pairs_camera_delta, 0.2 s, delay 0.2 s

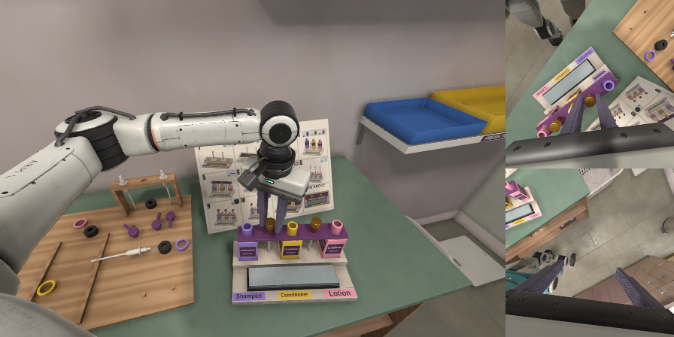R 470 193 72, 0 79 62, 90 27 -34, 128. L 43 130 517, 0 79 62, -89 -28 37, 29. Base. Head 26 38. Camera 582, 0 -79 -62

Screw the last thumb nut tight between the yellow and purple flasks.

R: position x=+0 y=+0 z=-1 | L: position x=+0 y=+0 z=+0 rotation rx=+0.0 ry=-39.5 rz=-30.9 | base forward=+0 left=+0 turn_left=+0.0
